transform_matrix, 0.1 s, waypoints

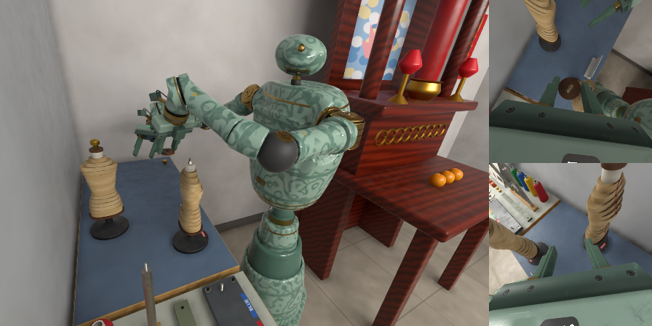R 538 -251 1086, 49 59 -65, 77 -64 0, 54. L 506 -29 1189, 10 -44 -89, -97 -24 1, 41. Base. Camera 696 691 1485, -51 -76 -42, -85 52 8
right matrix: 0.413 0.771 0.485 0.538 0.498 -0.637 0.588 -0.251 0.762 -0.001 -0.647 1.086; gripper: 0.054
left matrix: 0.214 -0.972 0.100 0.506 -0.865 -0.236 -0.442 -0.029 0.454 0.008 -0.891 1.189; gripper: 0.041
base: 0.000 0.000 0.000

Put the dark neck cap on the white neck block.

right matrix: 0.408 0.775 0.483 0.538 0.503 -0.632 0.589 -0.251 0.762 0.003 -0.647 1.086
left matrix: 0.217 -0.971 0.102 0.507 -0.864 -0.240 -0.443 -0.030 0.455 0.008 -0.891 1.190; gripper: 0.037
base: -0.008 -0.013 0.029
